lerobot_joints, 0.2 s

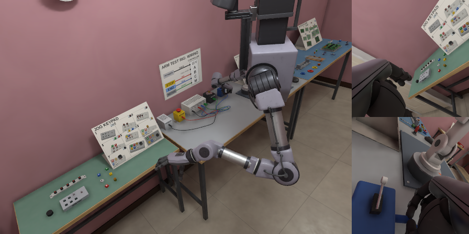R joints -7 45 58 26 -87 140, 168 -711 35, 2 -1 -100, -92 -38 -1, 0, tips 14 37 108, 21 51 110, 5 43 69, -11 41 61, -27 38 56. L joints -22 32 128 0 -45 10, 441 384 263, 43 27 -86, -90 26 -36, 96, tips 15 12 123, 26 -105 124, 5 -106 125, -16 -106 122, -40 -102 103. Torso joints 577. Base. Camera 194 1049 1067, 21 -79 -58, -98 -17 -12
{"right_j1.pos": -6.8, "right_j2.pos": 44.7, "right_j3.pos": 57.5, "right_j4.pos": 26.0, "right_j5.pos": -87.1, "right_j6.pos": 139.9, "right_grip.pos": 0, "right_thumb_x.pos": 14.0, "right_thumb_y.pos": 37.0, "right_thumb_z.pos": 108.5, "right_index_x.pos": 21.2, "right_index_y.pos": 51.4, "right_index_z.pos": 109.8, "right_middle_x.pos": 5.0, "right_middle_y.pos": 43.2, "right_middle_z.pos": 69.3, "right_ring_x.pos": -11.4, "right_ring_y.pos": 40.5, "right_ring_z.pos": 61.4, "right_little_x.pos": -27.2, "right_little_y.pos": 38.1, "right_little_z.pos": 55.8, "left_j1.pos": -22.1, "left_j2.pos": 32.3, "left_j3.pos": 128.0, "left_j4.pos": 0.2, "left_j5.pos": -44.8, "left_j6.pos": 10.3, "left_grip.pos": 100, "left_thumb_x.pos": 15.0, "left_thumb_y.pos": 12.0, "left_thumb_z.pos": 123.1, "left_index_x.pos": 25.9, "left_index_y.pos": -105.4, "left_index_z.pos": 124.4, "left_middle_x.pos": 5.0, "left_middle_y.pos": -106.2, "left_middle_z.pos": 125.3, "left_ring_x.pos": -16.1, "left_ring_y.pos": -106.3, "left_ring_z.pos": 121.7, "left_little_x.pos": -39.7, "left_little_y.pos": -102.0, "left_little_z.pos": 103.2, "t1.pos": 576.8, "forward.pos": 0.0, "left.pos": 0.0, "turn_left.pos": 0.0}

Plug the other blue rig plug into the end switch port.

{"right_j1.pos": -3.9, "right_j2.pos": 44.3, "right_j3.pos": 54.9, "right_j4.pos": 24.4, "right_j5.pos": -87.0, "right_j6.pos": 138.4, "right_grip.pos": 0, "right_thumb_x.pos": 16.2, "right_thumb_y.pos": 41.8, "right_thumb_z.pos": 106.4, "right_index_x.pos": 21.2, "right_index_y.pos": 46.0, "right_index_z.pos": 106.5, "right_middle_x.pos": 5.0, "right_middle_y.pos": 43.2, "right_middle_z.pos": 70.7, "right_ring_x.pos": -11.5, "right_ring_y.pos": 41.1, "right_ring_z.pos": 62.8, "right_little_x.pos": -27.2, "right_little_y.pos": 38.2, "right_little_z.pos": 56.7, "left_j1.pos": -21.7, "left_j2.pos": 31.8, "left_j3.pos": 128.0, "left_j4.pos": 0.4, "left_j5.pos": -45.1, "left_j6.pos": 9.7, "left_grip.pos": 100, "left_thumb_x.pos": 15.0, "left_thumb_y.pos": 11.9, "left_thumb_z.pos": 123.1, "left_index_x.pos": 25.9, "left_index_y.pos": -105.4, "left_index_z.pos": 124.4, "left_middle_x.pos": 5.0, "left_middle_y.pos": -106.2, "left_middle_z.pos": 125.3, "left_ring_x.pos": -16.1, "left_ring_y.pos": -106.3, "left_ring_z.pos": 121.7, "left_little_x.pos": -39.7, "left_little_y.pos": -102.0, "left_little_z.pos": 103.2, "t1.pos": 576.8, "forward.pos": 0.1, "left.pos": 0.1, "turn_left.pos": 0.0}
